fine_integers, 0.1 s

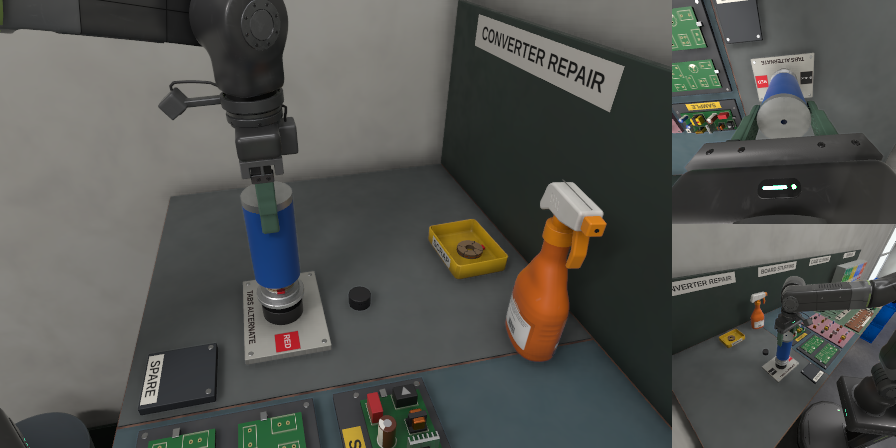R 516 -105 1130, 0 0 -100, 62 79 0, 65. Base. Camera 212 -501 1434, 61 56 -56, 66 -75 -4
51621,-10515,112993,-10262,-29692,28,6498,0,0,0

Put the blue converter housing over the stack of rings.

51530,-10513,111628,-10264,-29697,26,5656,-22,-11,0
